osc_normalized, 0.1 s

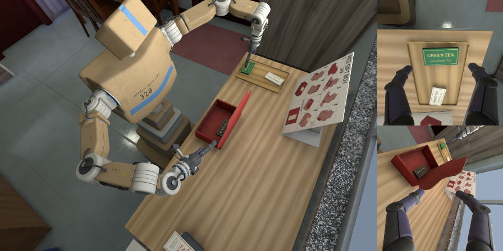R 513 -157 286, 8 86 -50, 48 40 78, 66, tips 0 -41 146, 0 41 147. L 404 561 92, 0 0 -100, -6 100 0, 119, tips 0 68 146, 0 -68 146. Base. Camera 646 -367 962, -32 33 -89, 83 55 -10

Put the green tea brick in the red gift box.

[0.000, 0.000, 0.000, 0.000, 0.000, 0.000, -0.04, 0.000, 0.000, 0.000, 0.000, 0.000, 0.000, 0.000, 0.000, -0.037, 0.000, 0.000, 0.000, -0.89, 0.000, 0.000, 0.000, 0.000, 0.000, 0.000, 0.000, 0.000, 0.000]
